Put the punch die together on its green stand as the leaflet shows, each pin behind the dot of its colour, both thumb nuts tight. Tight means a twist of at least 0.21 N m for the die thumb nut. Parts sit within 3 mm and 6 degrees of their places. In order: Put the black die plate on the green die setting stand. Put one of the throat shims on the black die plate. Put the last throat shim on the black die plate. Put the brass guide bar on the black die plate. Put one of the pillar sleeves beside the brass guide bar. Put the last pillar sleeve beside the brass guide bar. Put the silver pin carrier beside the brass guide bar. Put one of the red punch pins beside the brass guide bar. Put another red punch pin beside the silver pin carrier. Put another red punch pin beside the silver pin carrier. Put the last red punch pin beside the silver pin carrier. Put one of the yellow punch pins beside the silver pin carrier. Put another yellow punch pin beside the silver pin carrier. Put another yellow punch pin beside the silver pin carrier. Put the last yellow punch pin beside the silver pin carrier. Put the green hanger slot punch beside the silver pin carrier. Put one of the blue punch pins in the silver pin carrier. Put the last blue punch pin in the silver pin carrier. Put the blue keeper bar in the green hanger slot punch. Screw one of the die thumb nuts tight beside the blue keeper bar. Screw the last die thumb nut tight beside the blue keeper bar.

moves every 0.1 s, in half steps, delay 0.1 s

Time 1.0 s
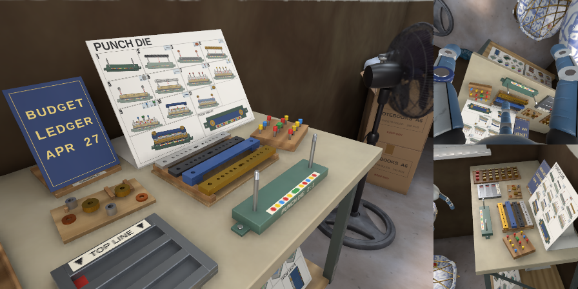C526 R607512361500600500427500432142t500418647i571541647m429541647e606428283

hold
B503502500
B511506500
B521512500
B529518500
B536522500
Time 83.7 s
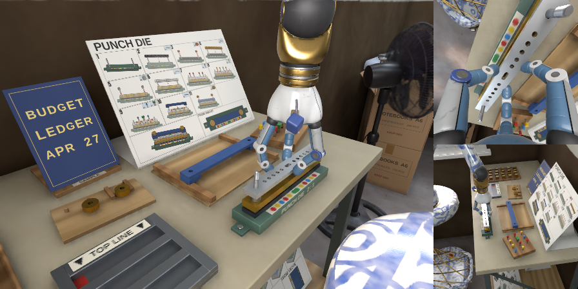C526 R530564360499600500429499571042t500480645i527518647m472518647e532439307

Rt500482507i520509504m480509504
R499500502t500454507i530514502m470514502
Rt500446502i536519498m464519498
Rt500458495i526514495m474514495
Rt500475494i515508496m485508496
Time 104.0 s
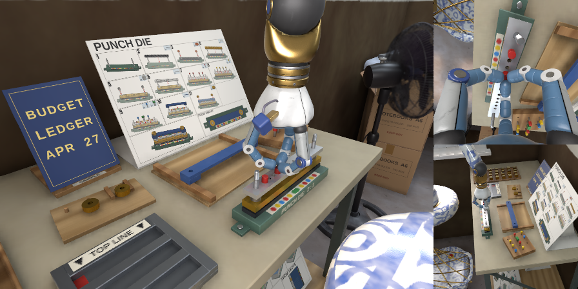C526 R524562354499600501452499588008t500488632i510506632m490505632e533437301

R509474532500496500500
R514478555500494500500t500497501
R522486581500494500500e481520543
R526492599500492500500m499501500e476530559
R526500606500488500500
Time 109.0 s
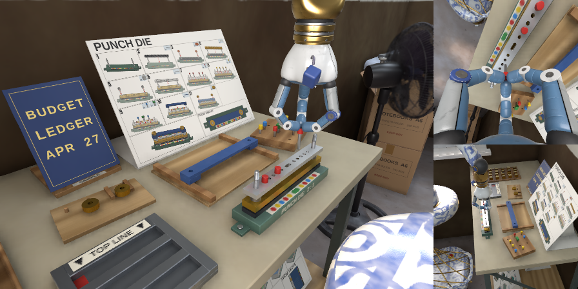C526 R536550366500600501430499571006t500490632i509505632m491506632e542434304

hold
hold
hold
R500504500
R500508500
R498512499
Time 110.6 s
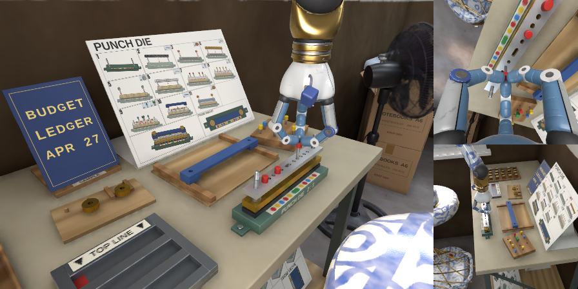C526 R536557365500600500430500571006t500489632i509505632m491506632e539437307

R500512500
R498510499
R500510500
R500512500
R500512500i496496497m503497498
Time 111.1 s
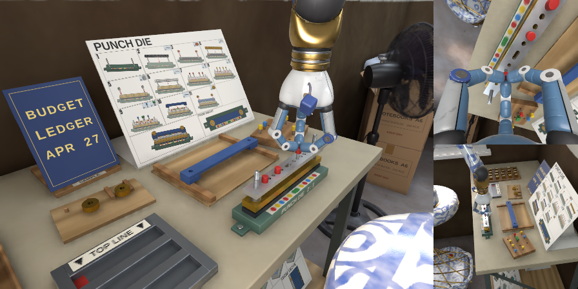C526 R536560365500600500430500571006t500489632i509505632m491505632e537438309

R500510500
R500508500
R500506500
hold
hold
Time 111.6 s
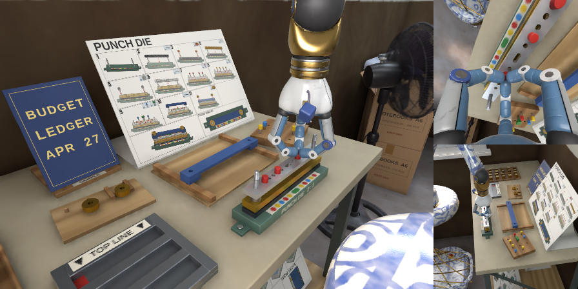C526 R536563365500600500430500571006t500489632i509505632m490505632e536439311

hold
R500500500502500501500t500502499i498498499m502498499
Rt500500499i499500500m501500500
R500498500502500501500t500499500i501501500m499501500
R500496500t500498500i502501500m498501500
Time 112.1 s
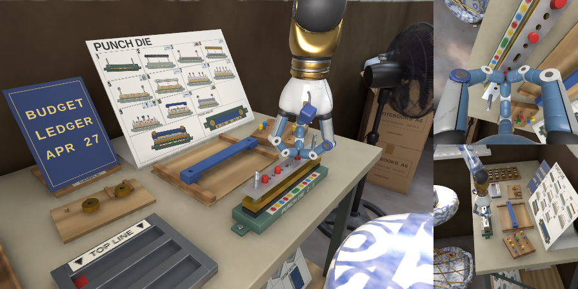C526 R536563365499600501430499571006t500489632i509505632m490505632e537439311

R502486501t500497501i503502500m497502500
R501476506500498500500t500493500i506504500m494504500
R500474527500494500500t500494500i506504500
R499478552500490500500
R500488577498486499500
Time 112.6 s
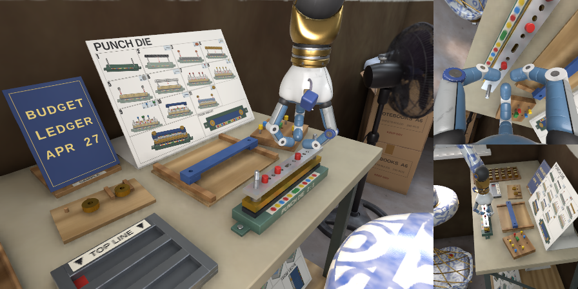C526 R536558369499600501428498569020t500482632i515508632m485509632e538438310

R500498594498482499500
R501508603500478500500
R500514604502478501500
R499520602502478501500e485556574
R499526599503480500500
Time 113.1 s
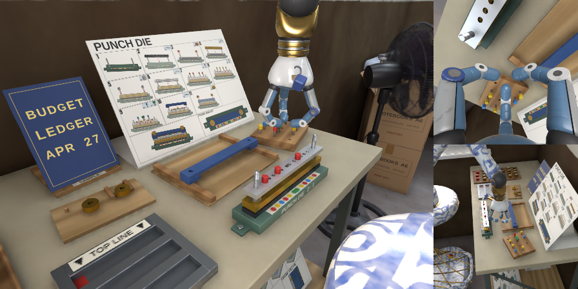C526 R536559395499600500416500555022t500481632i517509632m484509632e534447326

R500528587503482500500
R500526570502486501500
R500522550502490501500
R499518532
R499510514
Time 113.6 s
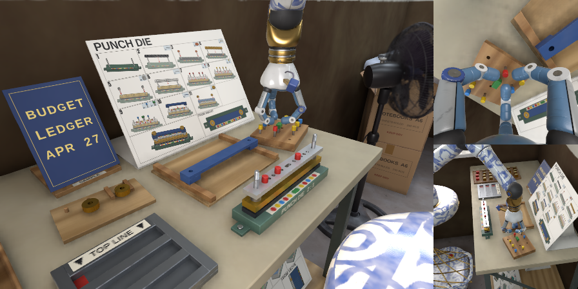C526 R535566413500600499410500543022t500481632i517509632m484509632e533462342

hold
R500498500502498501500
hold
R500500500
R500502500t500503500i498499500m502499500
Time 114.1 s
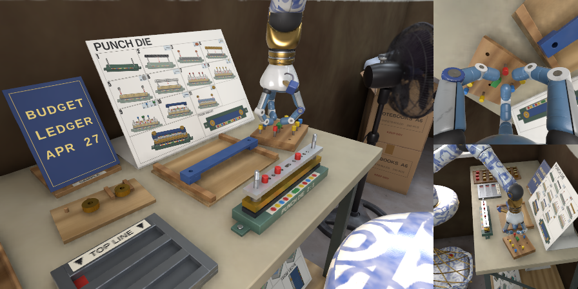C526 R535566415499600500409499542022t500481632i517509632m484509632e533463344

R500514500t500505500i496498500m504498500
R501524498t500505500
R501518498t500504500i496498500m504498500
Rt500504500i496498500m504497500
Rt500504500i496498500m504497500
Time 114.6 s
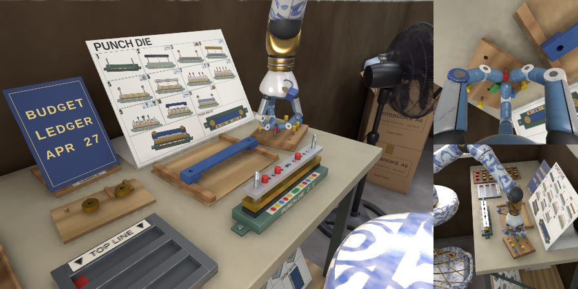C526 R535570414499600500409499542012t500487632i512507632m488507632e533465345

Rt500504500i496498500m504497500
Rt500502500i498499500m502499500
Rt500501499i498498498m503499498
Rt500502497i495497496m505497496
R500500500
R500492500i496498497m504498497
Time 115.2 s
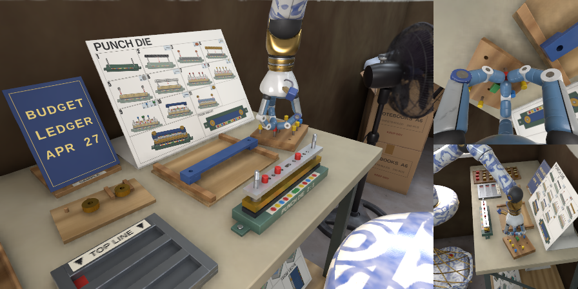C526 R536570414499600500409499542006t500490632i510505632m491505632e533465345

R500478500t500503498i495498497
R500458500
R500442500
R500422500
R500406497
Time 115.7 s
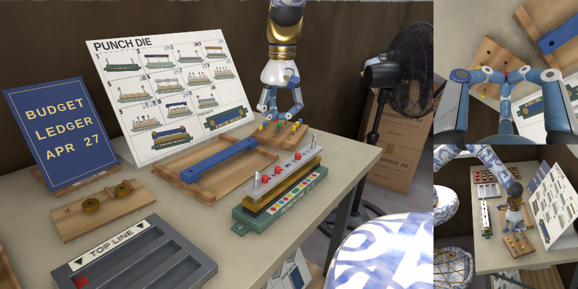C526 R536562414499600500409499542006t500490632i510506632m491505632e534461342

R503402480e507456458
R508412459
R511432428
R515458406
R516480392498500499500
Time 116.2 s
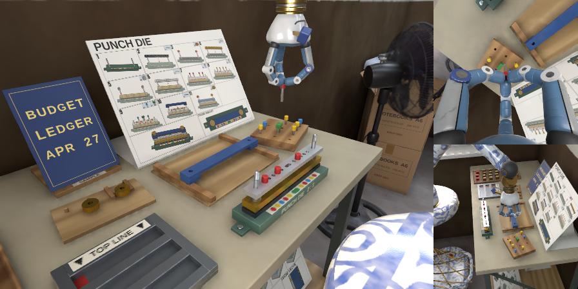C526 R537539406499600501409499542006t500490632i510506632m491505632e538447329

R518496392
R517516393
R516534402
R511550428m505497496
R507558458
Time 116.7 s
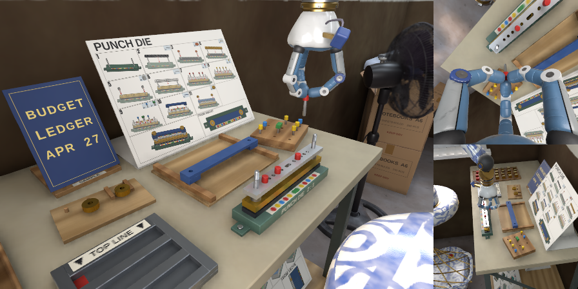C526 R542540378499600501410499543006t500490632i510506632m491505632e548434308

R503552480
R500538493
R501518498
hold
R500500500
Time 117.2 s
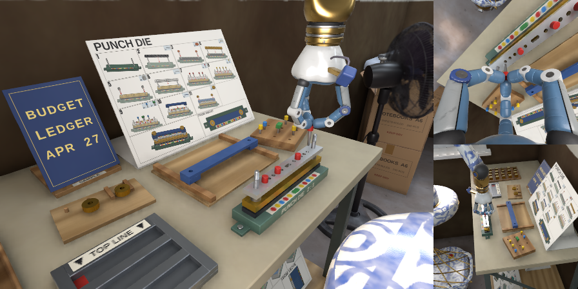C526 R543551372500600500410500543006t500490632i510506632m491505632e546435310

hold
hold
R500504500
R500508500i496496496
R500510500499500502500e488506506
R500510500e488506506
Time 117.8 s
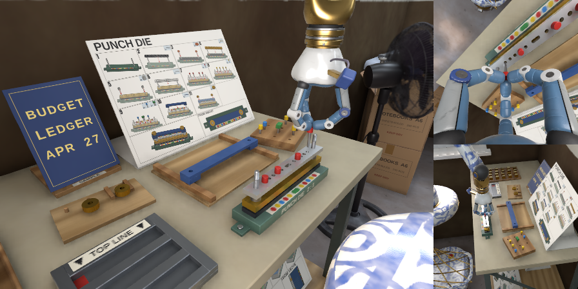C526 R543552372500600500410500543006t500490632i510506632m491505632e545435311

R500510500e494504505
R500508500
R500506500
R500506500
R500508500
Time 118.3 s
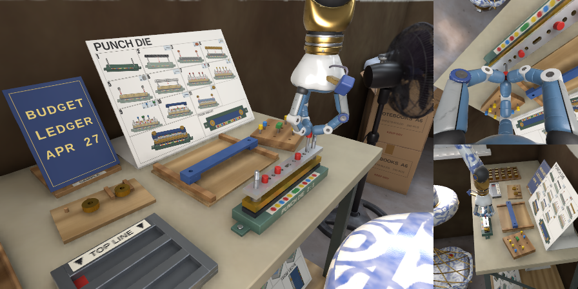C526 R543555372499600500410499543006t500489632i510505632m491505632e543436313

R500500500
Rt500503499m503497498
hold
hold
hold
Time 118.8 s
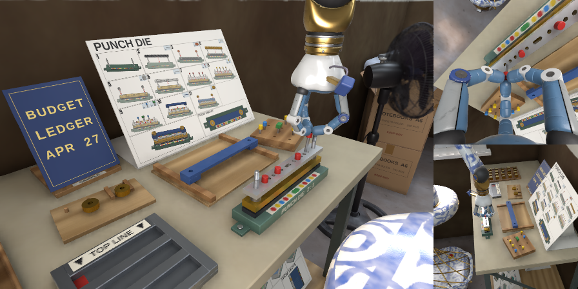C526 R543555372499600500410499543006t500489632i510505632m491505632e544436313

hold
R498488499
R498476499
R500482500t500504497i496498497
R502494501
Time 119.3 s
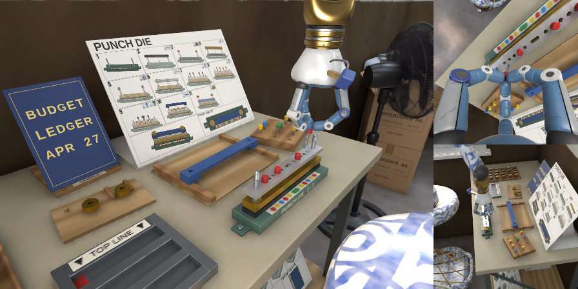C526 R543552372499600500409499543006t500489633i510505631m491504632e545435311

hold
hold
R500500500501500498500
R502502501502500491500
R502506501502500484500
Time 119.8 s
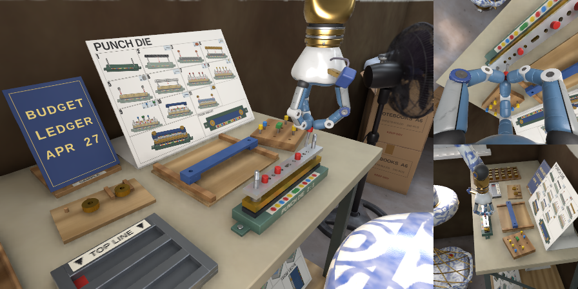C526 R543552372500600500410500543006t500489632i510505631m491504632e545435311

R502510501500500487500
R500510500i497497498
R503508500
R501508498
R500508500
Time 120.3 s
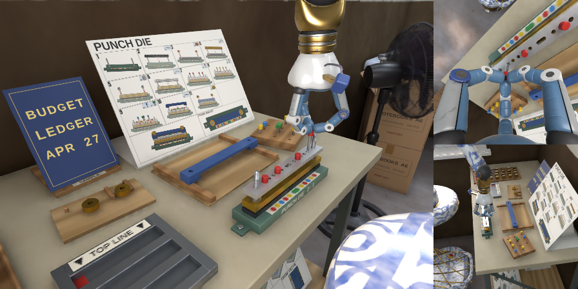C526 R543554372507600500410506543006t500489632i510505632m491504632e541437311

R499506502
R500508500
R498510499
R498510499
R498510499
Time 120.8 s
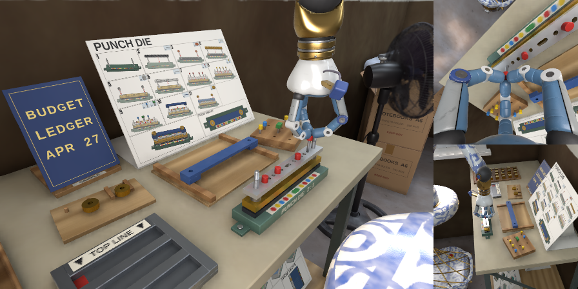C526 R543556372507600500410506543006t500489632i510505632m491504632e540438313

R500512500
R500512500
R500510500
R500510500
R500510500
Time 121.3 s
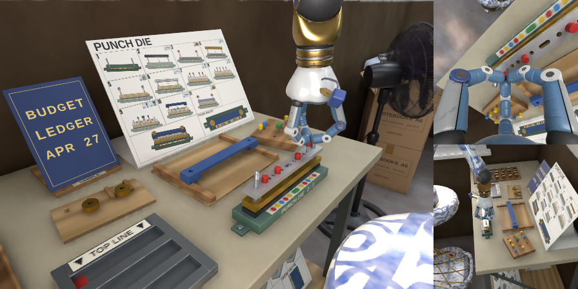C526 R543559372507600500410506543006t500489632i510505632m491504632e538439314

R500512500
R500510500
R500510500
hold
hold
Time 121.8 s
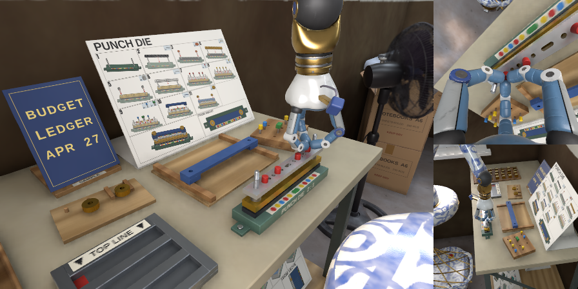C526 R543562372507600500410506542006t500489632i510505632m491504632e537440316

hold
R500500500502500501500t500502498i499499499m502499498
Rt500499500i499500500m501500500
Ri501501500m499500500
R500496500t500498500i502501500m498501500
R500486500t500497500i503502500m496502500
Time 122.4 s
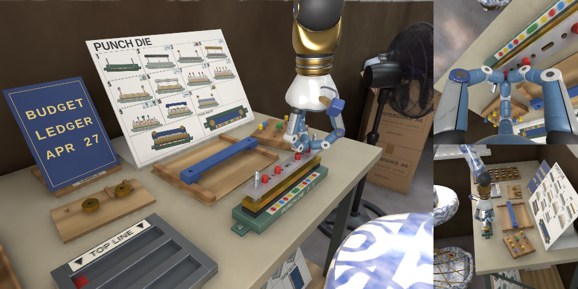C526 R543563372507600501410506543006t500489632i510505632m491505632e538440316

R500472503t500493500i506503500m493504500
R495464516500504503500i505503501m494504501
R488464536500508503500
R477478568499514502500
R470498595499518502500
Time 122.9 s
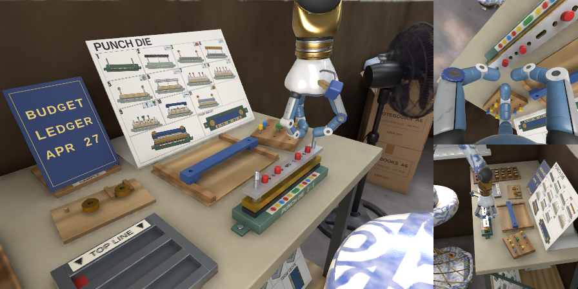C526 R542555376505600501411504545021t500481632i516509632m484509632e539439314

R467514605499522504500e459560572
R468522603501524506500
R468530603504524505500
R469534599504522505500
R473534587504518505500
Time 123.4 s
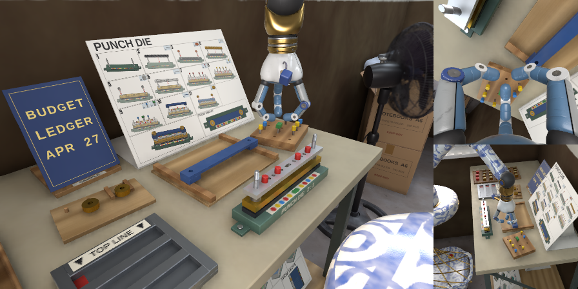C526 R533559402503600499421503562022t500481632i516509633m483509633e530455333

R477532570504514505500
R485528551502510504500
R491522533503506502500
R495512516
R499502504502502501500
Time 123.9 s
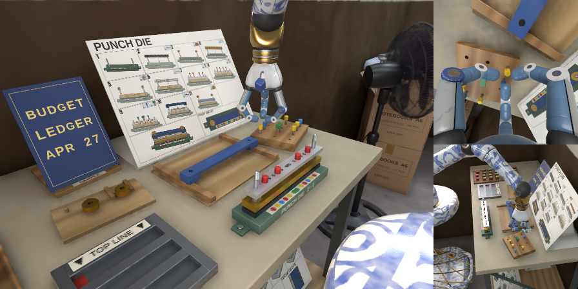C526 R527567419500600499429501571022t500481632i516509633m483509633e529469345

R500500500
hold
R500502500t500503501i497499500m503499500
R501514498t500505501i495498500m505498500
R500524497t500505500
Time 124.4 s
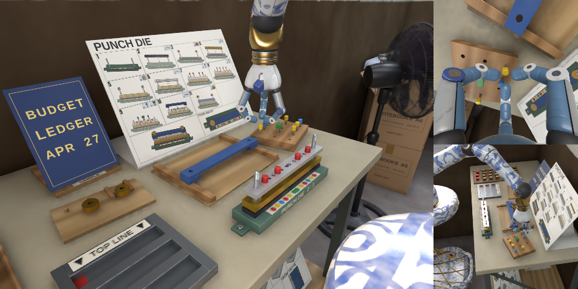C526 R527567420500600500430500571019t500483633i515509633m485509633e529470346

R498518499t500505500i495497500m505497500
Rt500505500i496497500m504497500
Rt500504500i496497500m505497500
Rt500505500i495497500m505497500
Rt500501499i497499498m503499498
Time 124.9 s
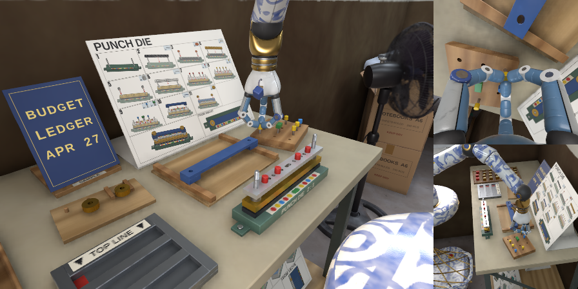C526 R527570419500600500430500571006t500489633i510505634m490506634e529471346

Rt500503497i495497495m505497495
hold
hold
R500492500t500504497i495497496
R500480500
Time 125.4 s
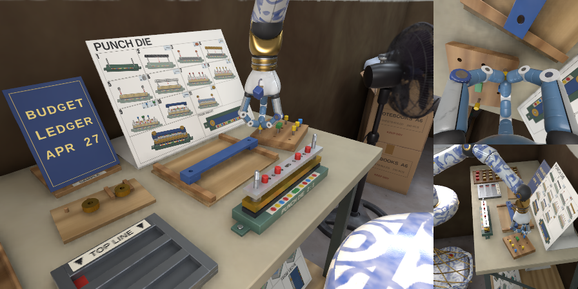C526 R527570419500600500430500571005t500489633i509505633m491505633e529471346

R500460500
R500444493e498474479
R497434468
R493432440
R491436418
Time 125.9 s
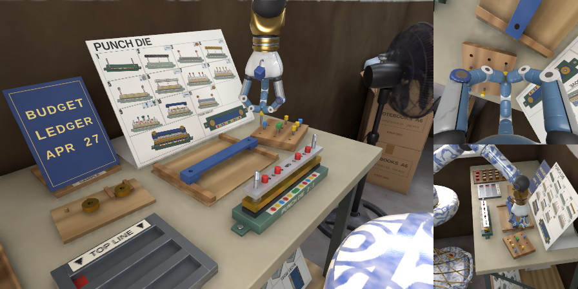C526 R526557415500600501430499571005t500489633i509505633m491505633e529464341

R490446406
R488452399
R488458396
R487466393
R488472392e528448416
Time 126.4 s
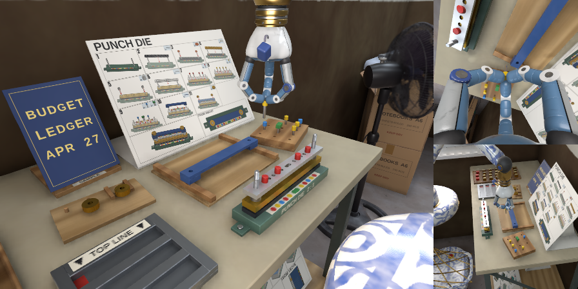C526 R524544389499600501430498571005t500489633i509505633m491505633e532445319

R488480392e535454419
R488488389
R487502390
R489518394
R490536416
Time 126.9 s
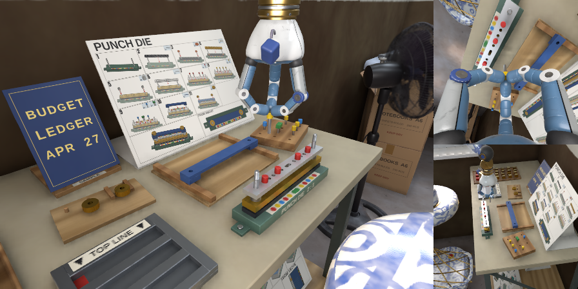C526 R521541360499600501430499571005t500489632i509505633m491505633e544432298

R493548440
R495544469
R500534487
R501518498
hold
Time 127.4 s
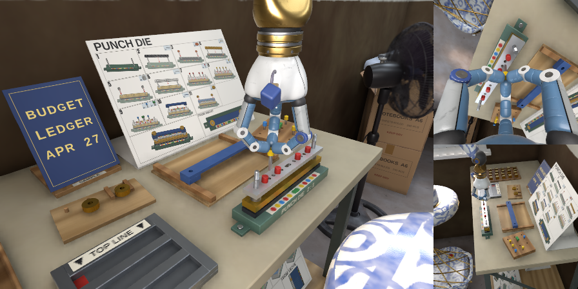C526 R520552349500600500430500572005t500489632i509505633m491505633e544432296

hold
hold
R500502500
R500506500
R498510499
R498512499
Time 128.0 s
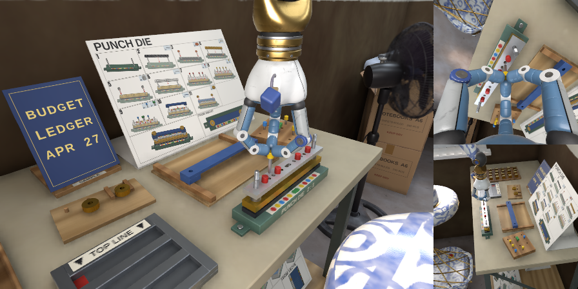C526 R519553349500600500430500571005t500489632i509505633m491505633e543432296

R500510500
R502508501
R500506500
R500506500
R500508500
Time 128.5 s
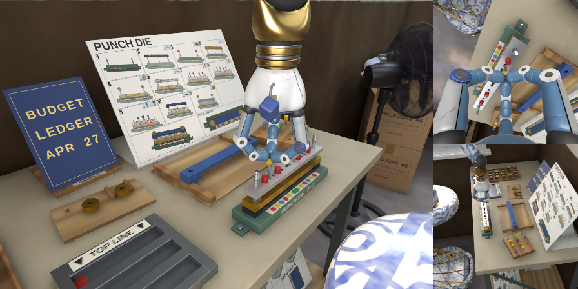C526 R519555349500600500430500571005t500489632i509505633m491505633e541433297

R500510500
R503510500
R503510500
R501510498
R500510500
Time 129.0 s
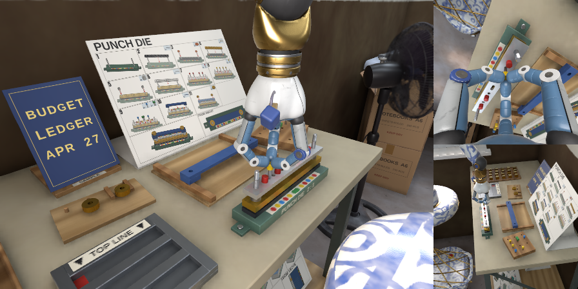C526 R520558349500600500430500571005t500489632i509505633m491505633e539434298

R500512500
R500512500
R500510500
R500510500
R500508500
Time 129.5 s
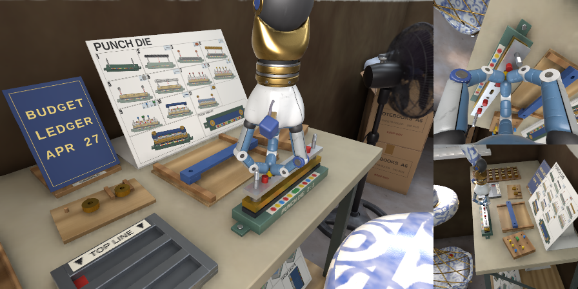C526 R520561349500600500430500571005t500489632i509505633m491505633e537435300

hold
hold
hold
R500500500502498501500t500502499i498499498m502498498
Rt500499500i501500500m499500500
R500498500502500501500m499501500
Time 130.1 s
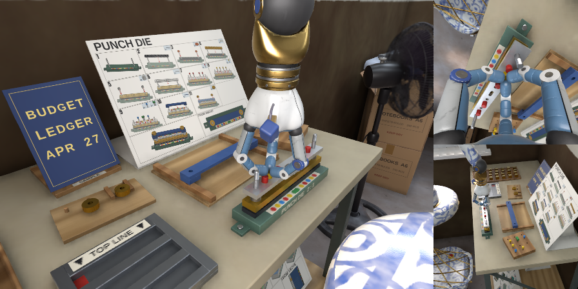C526 R520562349499600501429499571005t500489633i509505632m491505633e536436300

R500496500t500498500i502501500m498501500
R502488501t500495500i505503500m496503500
R504478508t500493500i507504500m494504500
R511474526
R521478546e499504512
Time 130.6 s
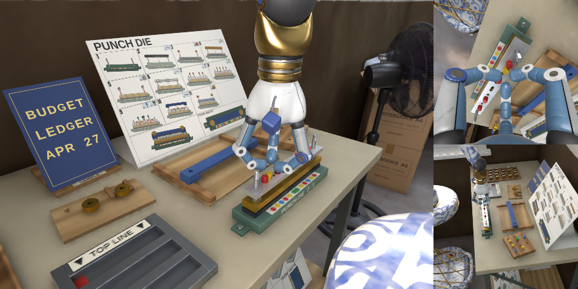C526 R520559350499600501430498571017t500483633i515508632m486508632e539435299

R530486570i501501500
R537492585
R542496591
R542500591500500500500
R542504591
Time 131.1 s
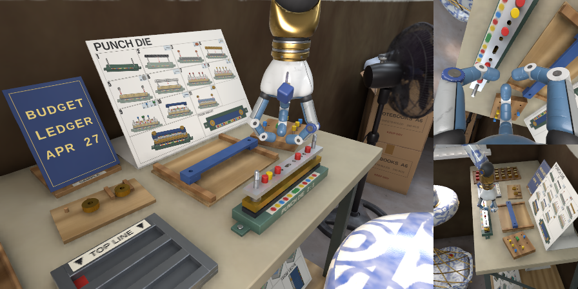C526 R529556371499600501430499571022t500481633i516509632m484510633e537438309

R541508593
R541510593
R542510591501500498500
R540512590e497546568
R541516593
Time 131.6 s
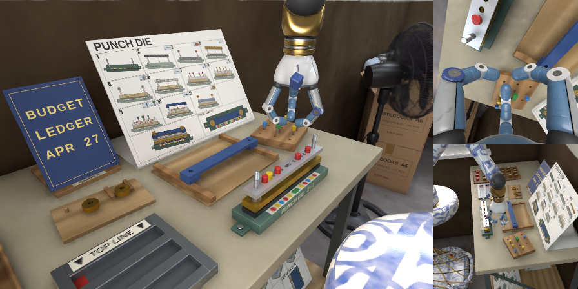C526 R540558395500600500429500571022t500481633i516509632m484510633e535447327

R540520590
R542522588
R534522578
R528524563
R519520544
